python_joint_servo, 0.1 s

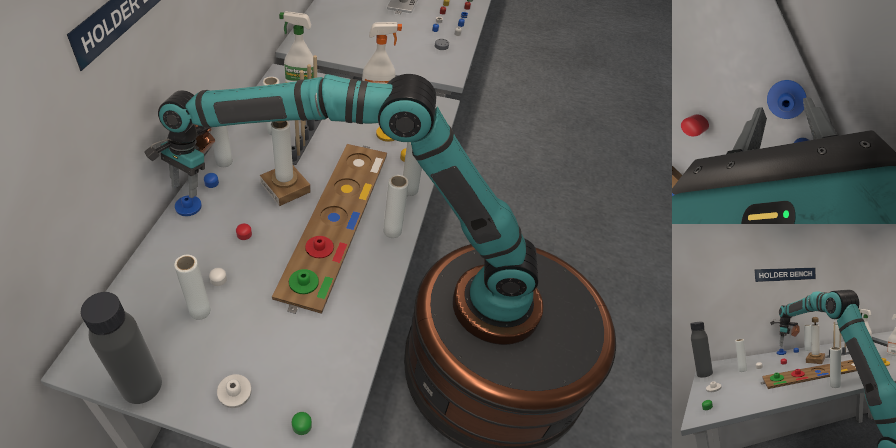R joints -4 30 74 12 72 111, 955 107 75, 7 20 -98, 94 -34 -1, 53. Base. Camera 304 1065 1145, 16 -65 -74, -97 -25 1
arm.servo_j([-0.071, 0.518, 1.289, 0.204, 1.254, 1.938])
arm.gripper.move(0.053)
base.move(0.000, 0.000, 0.000)

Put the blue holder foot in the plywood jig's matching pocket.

arm.servo_j([-0.071, 0.520, 1.296, 0.203, 1.242, 1.937])
